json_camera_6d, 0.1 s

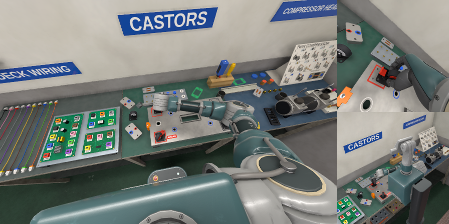R -65 -36 722, 0 49 87, -17 -86 48, 23, tips 15 27 124, 24 65 125, 7 65 125, -10 43 55, -22 42 51. Base. Head -10 60. Camera 718, 0 -50 -87
{"arm": {"position": [-0.065, -0.036, 0.722], "rotation": [-0.986, 0.143, -0.083, -0.165, -0.861, 0.480], "gripper": 0.023, "thumb": [0.015, 0.027, 0.124], "index": [0.024, 0.065, 0.125], "middle": [0.007, 0.065, 0.125], "ring": [-0.010, 0.043, 0.055], "little": [-0.022, 0.042, 0.051]}, "base": [0.000, 0.000, 0.000], "head": [-0.175, 1.046]}

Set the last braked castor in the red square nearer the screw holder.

{"arm": {"position": [-0.078, -0.031, 0.729], "rotation": [-0.986, 0.143, -0.083, -0.165, -0.865, 0.473], "gripper": 0.008, "thumb": [0.018, 0.055, 0.114], "index": [0.022, 0.050, 0.121], "middle": [0.005, 0.052, 0.119], "ring": [-0.010, 0.044, 0.055], "little": [-0.022, 0.041, 0.051]}, "base": [0.000, 0.000, 0.000], "head": [-0.173, 1.045]}
